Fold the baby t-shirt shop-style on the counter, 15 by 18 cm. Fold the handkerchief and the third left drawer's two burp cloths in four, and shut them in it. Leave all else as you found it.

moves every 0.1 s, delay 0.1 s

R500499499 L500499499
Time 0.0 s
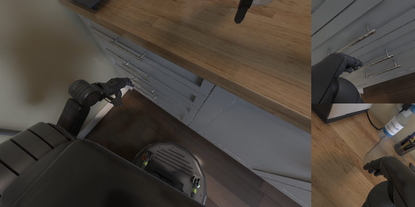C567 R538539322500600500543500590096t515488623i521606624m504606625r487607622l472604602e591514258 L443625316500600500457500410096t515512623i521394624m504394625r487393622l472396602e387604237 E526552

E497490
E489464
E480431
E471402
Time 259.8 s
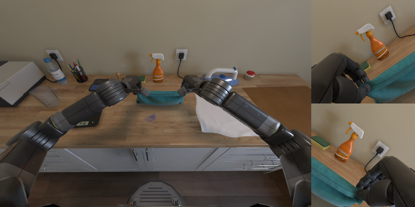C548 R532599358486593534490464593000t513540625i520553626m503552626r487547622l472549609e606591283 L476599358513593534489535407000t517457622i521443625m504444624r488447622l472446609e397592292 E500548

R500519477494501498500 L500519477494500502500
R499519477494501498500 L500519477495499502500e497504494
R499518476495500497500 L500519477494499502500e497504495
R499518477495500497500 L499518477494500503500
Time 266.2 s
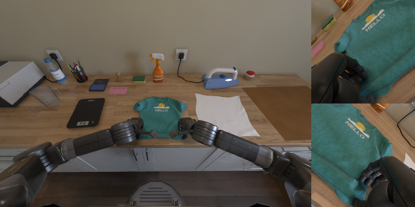C548 R532638323499600500490500599034t515522624i521571625m504572625r487572622l472574609e608602270 L476638323500600500490500401034t515478624i521428626m504429625r487428622l473426610e397605281 E500548

R500501495 L499501495
R500501496 L499501496
R501500496 L499501496
R501500496 L499501495t500500501
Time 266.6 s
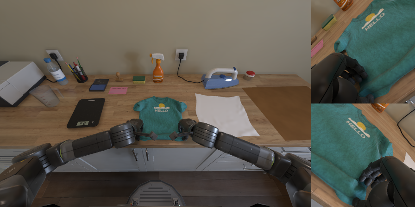C548 R532638322499600500490500599034t515523624i521571625m504572625r487572622l472574609e608602269 L476638322500600501490501401034t515478624i521428626m504429625r487428622l473426610e397606280 E500548

R501501495 L500501495
R500501496t500499500 L500501496i500501500
hold
Ri500500501 Lt500502500m499499500
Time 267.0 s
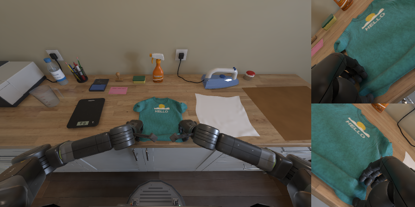C548 R532638321499600500490499599033t515523624i521571626m504572625r487572622l472574609e608602268 L476638321500600500490500401033t515476624i521429626m504429625r487428622l473426610e397606279 E500548

Rt500498501
Lt500503500
hold
Li500501499
R500500499t500498500 L499500499
R500496499 L499495499m501500500
R500490500 L499489500
R500483500i500500499 L500483501i500499500
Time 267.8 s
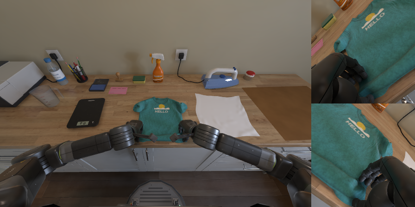C548 R532637320499600500490500599035t515521625i521571626m504572625r487572622l472574609e608602269 L476637320500600500490500401035t515478624i521430625m504428625r487428622l473426610e397605280 E500548

R499479500t500501499 L500479500t500499500i500499501
R499480500 L500480500
R500484500t500501500 L500484500
R500490500 L500491500
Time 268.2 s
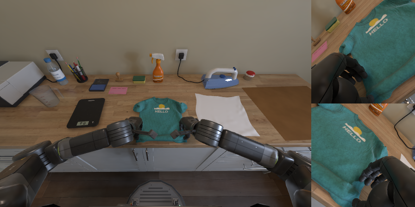C548 R532630320499600500490500599035t515522624i521571625m504572625r487572622l472574609e608600272 L476630321500600500490500401035t515478624i521429626m504428625r487428622l473426610e398604283 E500548

L500496499
hold
hold
hold
R498498500500498499500t500501500i500499500m500499500l500499500 L500498504500502500500m500501500r500501500l500501500
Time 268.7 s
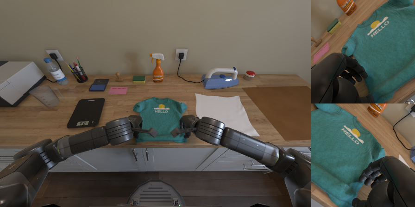C548 R532629320499600500490500599035t515522625i521571625m504572625r487572622l472574609e608600272 L476628321500600500490500401035t515478624i521429626m504428625r487428622l473426610e398604283 E500548

R497496500500496499500 L499496508500505500500
R495494500500493500500 L498494513500507500500
R494492500500490500500 L498493517500509500500
R492491501500488500500 L498492520500511500500
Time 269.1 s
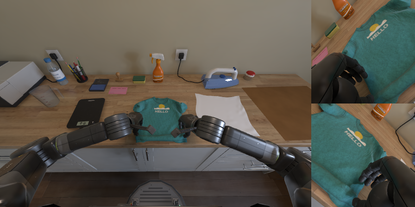C548 R530627321500600500481500598033t515523624i521570625m504571625r487572622l472573609e608599273 L475627325500600500481500402034t515478624i521429626m504429625r487429622l473427610e396601284 E500548

R491491501500487500500 L499491522500513500500
R490491501500487500500 L498491523500513500500
R490492500500486500500 L498491523500513499500e492484506
R489493500500486500500 L499493522500513499500
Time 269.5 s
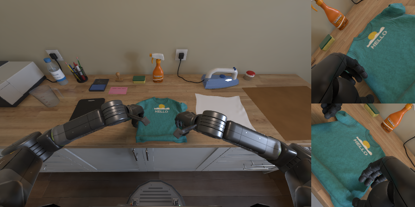C548 R527624321500600500465500594033t515523624i521570625m504571625r487572622l472573609e608597275 L475624333499600500466500406034t515478624i521429626m504429625r487429622l473427610e394597286 E500548

R488494500499486500500 L500494521500514500500
R487495500499486500500 L500495521500513500500
R487496501500486500500 L499496521500513500500
R487498501500486500500 L500497520501513499500
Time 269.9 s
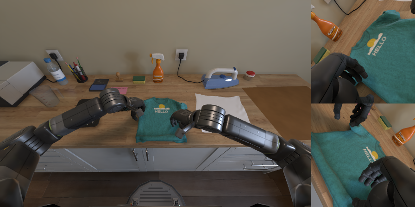C548 R522622321501600500446501584033t515523624i521570625m504571625r487572622l472573609e607595279 L475622343500600499447499415034t515478624i521429626m504429625r487429622l473427610e393591289 E500548

R487499501500487500500 L500498519501514499500
R486499500500486500500 L501499518500513500500
R485500501500486500500 L502500518500513500500
R484500501500486501500 L503500518500513500500
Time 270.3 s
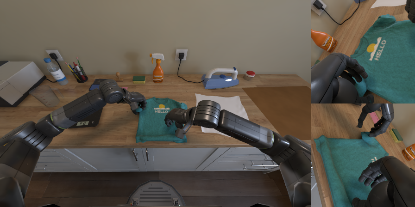C548 R516622322501600500430501572033t515523624i521570625m504571625r487572622l472573609e605594282 L475622351500600499432499427034t515478624i521429626m504429625r487429622l473427610e394589292 E500548

R483500501500487501500 L504500518501513500500
R483500502500487500500 L504500517501513500500
R482500502500486500500 L505500516500514500500
R482501502500486500500 L505500516500514500500
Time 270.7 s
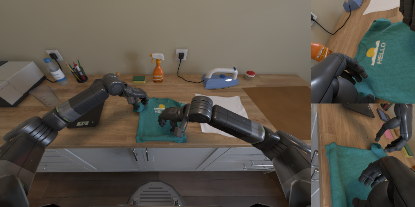C548 R510622323501600499420501559033t515523624i521570625m504571625r487572622l472573609e602595285 L477622357500600500421500439034t515478624i521429626m504429625r487429622l473427610e397587295 E500548

R481500502500486500500 L506500517500513499500
R481501502500487501500 L506501517501513499500
R481501502500486501500e487497513 L507501517501513500500
R481501501500486500500 L507502516500513500500
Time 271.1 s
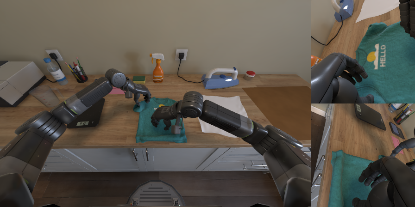C548 R502623324501600499409501540033t515523624i521570625m504571625r487572622l472573609e595594291 L480623365500600500410500457034t515478624i521429626m504429625r487429622l473427610e405586301 E500548

R481501502501486500500 L507502516500513500500
R479502502500487500500 L507502517500513500500
R478504502500487500500 L507503517501514500500
R477507502500486500500 L509507518501514500500
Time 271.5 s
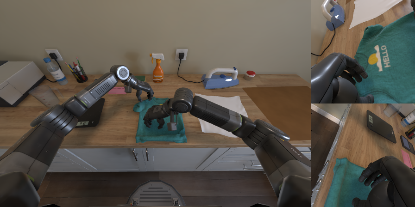C548 R493624326501600499403501522033t515523624i521570625m504571625r487572622l472573609e588593296 L483624373500600499403500474034t515478624i521429626m504429625r487429622l473427610e415583306 E500548

R477511501500486501500 L510512519501513500500
R481515501500488501500 L509515515500511500500
R488517501500492500500 L506517509500509501500
R494517500501495500500 L503517504
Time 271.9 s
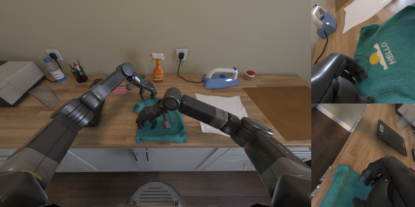C548 R486629326501600499400501507033t515523624i521570625m504571625r487572622l472573609e581595299 L486630378500600499401500489034t515478624i521429626m504429625r487429622l473427610e426582310 E500548

R498514498 L501514500501502500500
R500509498 L499508498
L499502499
hold
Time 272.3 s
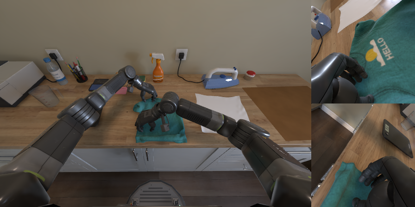C548 R485634326501600500400501504033t515523624i521570625m504571625r487572622l472573609e579597298 L486635379500600500400500492034t515478624i521429626m504429625r487429622l473427610e430582311 E500548

L500499499
hold
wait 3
R500498499 L500498498
hold
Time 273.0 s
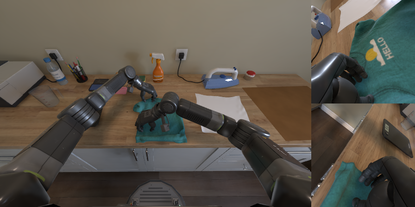C548 R485634326501600500400501504033t515523624i521570625m504571625r487572622l472573609e580597298 L486635379500600500400500492034t515478624i521429626m504429625r487429622l473427610e430582311 E500548

hold
hold
R500501498 L501501499
R500505498 L501505499
R500509499 L500508498
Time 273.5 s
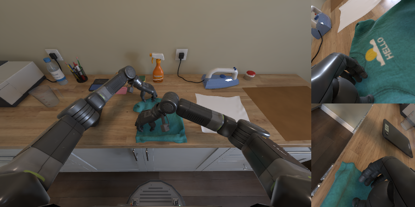C548 R485635326501600500400501504033t515523624i521570625m504571625r487572622l472573609e580597298 L486636379500600500400500492034t515478624i521429626m504429625r487429622l473427610e431583311 E500548

R501511499 L499509498
R500509499 L500507499
R500506499 L500505499
R500504499 L500504499
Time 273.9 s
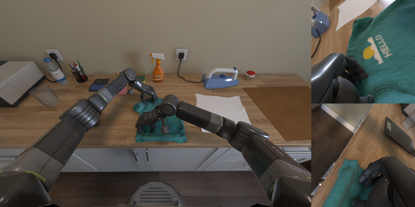C548 R485638326500600500400500504033t515523624i521570625m504570625r487572622l472573609e580599297 L486638379500600500400500492034t515478624i521429626m504429625r487429622l473427610e431584310 E500548

Lt500499500
R500503499i500501501m500501501 L499503499
hold
Lm499499501
R501503499
R501502499i500502500
Ri501503500m500502501
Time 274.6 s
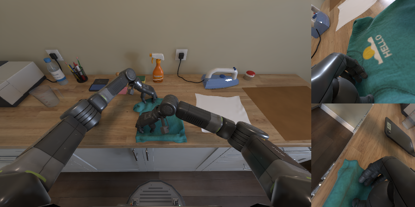C548 R485638327500600500400500504033t515523624i521570625m504570625r487572622l472573609e579599297 L486638380501600500400501492033t515478624i521429625m504429625r487429622l473427610e432584311 E500548

Lt500498500
Lm500499500
Rm500502500
Ri500501500
Rt500503500i500498500m500498500r500497500l500497500 Lt500497500i500503500m500502500r500504500l500502500
Rt500505500i500496500m500496500r500494500l500495500 Lt500495500i500505500m500505500r500506500l500504500
R500503499t500505500i500496500m500495500l500495500 L500502498i500506500r500506500
Rt500505500i500495500m500495500r500494500l501495500 Lt500495500i500506500m500505500r500506500l500505500
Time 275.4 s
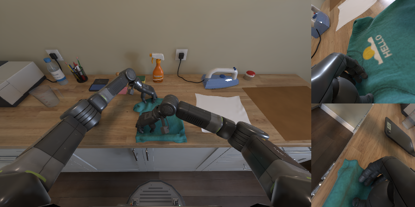C548 R485638327500600500400500504028t515525625i521569625m504568625r487568622l472569609e579599297 L486638380501600500400501492027t515474624i521432626m504432625r487433622l473429610e432584311 E500548

R501502499t500505500i500495500m500496500r500494500l501495500 Lt500496500i500506500m500505500r500506500l500505500
Rt500505500m500495500r500494500l500495500 Lt500496500i500506500m500505500r500506500l500506500
Rt500505500i500495500m500495500r500494500l500496500 L499503499t500496500i500506500m500505500r500506500l500506499
Rt500506500i500495500m500496500r500494500l500496500 Lt500495500i500506500m500505500r500506500l500506499
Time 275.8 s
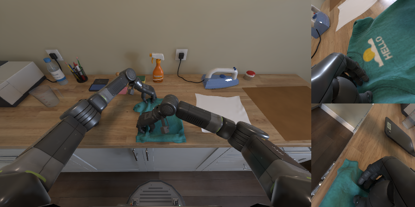C548 R485638327500600500400500504018t515530625i521563625m504562625r487561622l472563609e579599297 L486638380500600500400500492016t515470624i521439626m504439625r487441622l472436610e432584311 E500548

Rt500506500i500495500m500495500r500494500l500495500 Lt500495500i500506500m500505500r500506500l500506500
Rt500506499i500495500m500495500r500494500l500495500 Lt500495500i500506500m500505500r500506499
R500503499t500506499i500495500m500495500r500494499l500495500 Lt500495500i500507499m500505500r500506499l500505500
Rt500506500i500495500m500495500r500494499l500495500 L498503498t500494500i500507499m500505500r500506500l500506500
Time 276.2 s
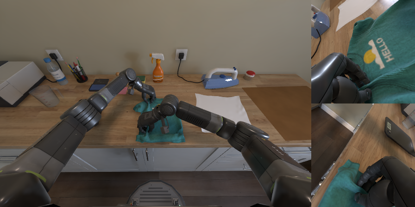C548 R485638327500600500400500504007t515535625i521557625m504556625r487553622l472558609e579599297 L487638380501600500400501492005t515465625i521446626m504445625r487448622l472443609e432584311 E500548

R500502499i500495500m500495500r500495500l500495500 Lt500494499i500506498m500505500l500506500
Rt500506500i500494500m500495500l500495500 Lt500494499i500506498m500505500l501505500
Rt500502499i500494499m500494500l500495500 Lt500498499i500503499m500506499l501504500
Ri500493498m500494500 Lt501489497i499506498m501502499
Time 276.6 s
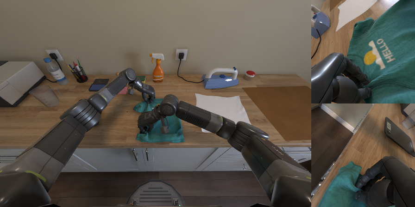C548 R485638327500600500400500504000t515537626i522553626m504552626r487548622l472551609e579599297 L486638380501600500400501492001t515464625i522448626m503449626r487453622l472449609e432584311 E500548

Rt501513496i499494497m500497498 Lt501480493i498511496m501504497
Rt502522493i498491496m500497497 Lt502473489i498514494m501505496
Rt503529489i498488495m501496496 Lt502474490
hold
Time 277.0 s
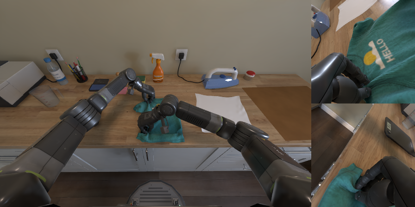C548 R485638327500600500400500504000t514538625i521552626m504551626r487547622l472549609e579599297 L486638380500600500400500492000t515463625i521448626m504449625r487453622l473451609e432584311 E500548

Li499515494
hold
hold
L500502498
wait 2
L499503499
hold
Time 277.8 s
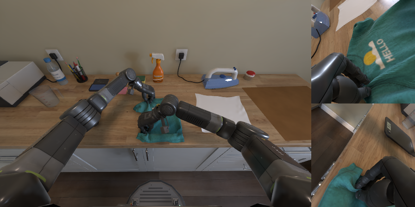C548 R485638327500600500400500504000t514539625i522552626m505552625r487547622l472549609e579599297 L486638380500600500400500492000t515462625i521448626m504448625r487453622l473451609e432584311 E500548

hold
hold
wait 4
R501498499 L500498499
R501493499 L500493499
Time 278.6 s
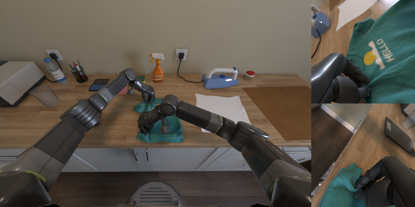C548 R485638327501600500400501504000t514539625i522552626m505552625r487547622l472549609e579598297 L486638380500600500400500492000t515462625i521448626m504448625r487453622l473451609e432583311 E500548

R502485499499500500500 L501485500
R503478499 L502478501
R505473498 L504472501
R507471499 L506470501501499501500
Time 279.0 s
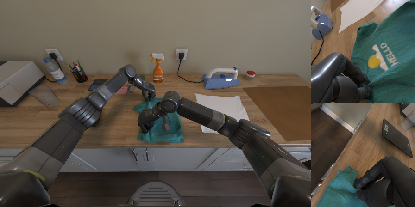C548 R487631326500600499400501504000t514539625i522552626m505552625r487547622l472549609e581596298 L487631380500600500400500492000t515462625i521447626m504448625r487453622l473451609e431581311 E500548

R509471500 L509471502
R510472502 L511472502502499500500
R513473502 L513473501502499500500
R515474502 L515474501502499499500
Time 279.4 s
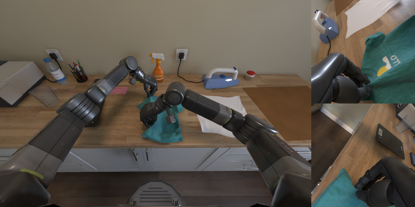C548 R491620327500600499400500504000t514539625i522552626m505552625r487547622l472549609e584591300 L491620381499600502400500490000t515462625i521447626m504448625r487453622l473451609e432576313 E500548

R517476502500500498500 L517475501502498498500
R518477503500500496500 L518477501503498496500
R517480502500500495500 L518480501504498495500
R516483502500500495500 L517484501504499495500
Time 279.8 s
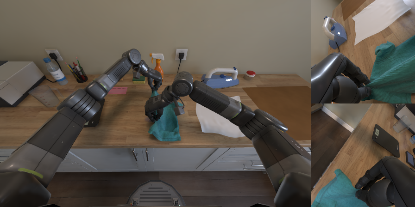C548 R498611328504600500400504504000t514539625i522552626m505552625r487547622l472549609e587585301 L498611382504600506401505488000t515462625i521447626m504448625r487453622l473451609e433574314 E500548

R514488501500500496500 L514488501503499496500
R511491500500500497500 L511491500502499497500
L506495499501499498500
R501498499
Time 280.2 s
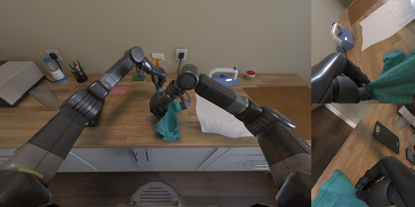C548 R502607329509600499400509504000t514539625i522552626m505552625r487547622l472549609e589582302 L503607383508599509401509487000t515462625i521447626m504448625r487453622l473451609e435574314 E500548

L499499499
hold
hold
R500499499
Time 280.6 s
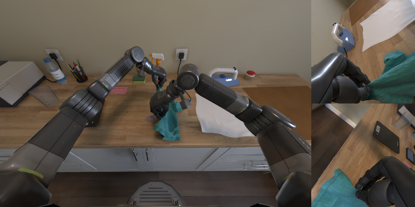C548 R502608329509600499400509504000t514539625i522552626m505552625r487547622l472549609e589582302 L503608383508599509401509487000t515462625i521447626m504448625r487453622l473451609e435574314 E500548

hold
hold
hold
hold
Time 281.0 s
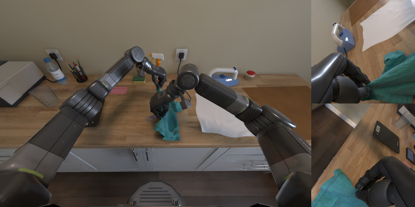C548 R502607329509600499400509504000t514539625i522552626m505552625r487547622l472549609e589582302 L503608383508599509401509487000t515462625i521447626m504448625r487453622l473451609e435574314 E500548

hold
R497501499500500498500 L496501499501500499500e496500500
R493504499501499497500 L493504499501500497500e491503498
R488508500501499496500 L489507499502500495500
R485511500500500494500 L485510499502500494500
R483513500500500493500 L482513500503500493500
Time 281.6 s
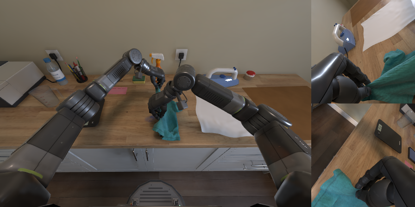C548 R500610329513599500401513503000t514539625i522552626m505552625r487547622l472549609e584582304 L501610383513599511402514487000t515462625i521447626m504448625r487453622l473451609e430577312 E500548

R481514499501500493500 L481515500503500492500
R480515500501500492500 L481516499503500491500
R481515500500500492500 L481515499502500492500
R481515500500500492500 L480515500502500492500
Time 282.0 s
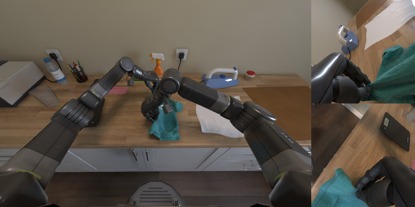C548 R494616330522597500403522504000t514539625i522552626m505552625r487547622l472549609e577582307 L495615383522597514404524488000t515462625i521447626m504448625r487453622l473451609e425583309 E500548

R482515500501500493500 L481515500502500492500
R483514500501500493500 L482515500502500493500
R485513499500500494500 L485513499502500494500
R488510499500500495500 L489510499502500495500
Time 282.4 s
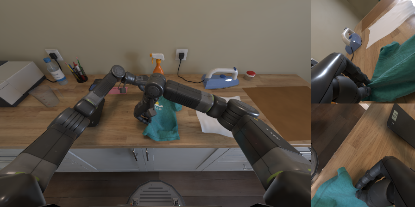C548 R486622330534594500406534504000t514539625i522552626m505552625r487547622l472549609e564582310 L487623384533593517407535489000t515462625i521447626m504448625r487453622l473451609e420591304 E500548

R492507499500500497500 L492507499501500497500
R496503499 L496503499
hold
R501499499501500500500 L501499499500500500500
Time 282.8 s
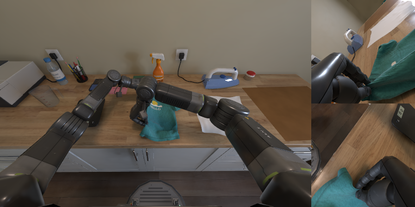C548 R483625330537593500407537503000t514539625i522552626m505552625r487547622l472549609e561582311 L484625384537591518409539489000t515462625i521447626m504448625r487453622l473451609e420592303 E500548

hold
hold
L501498499
hold
L502498499
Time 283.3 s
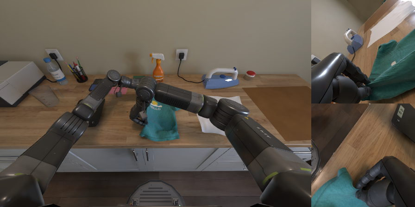C548 R483625331538593500407538504000t514539625i522552626m505552625r487547622l472549609e561582311 L484625384537591518409539489000t515462625i521447626m504448625r487453622l473451609e420592303 E500548

L502498499
hold
hold
hold
R499501499500500499500 L499501499501500499500
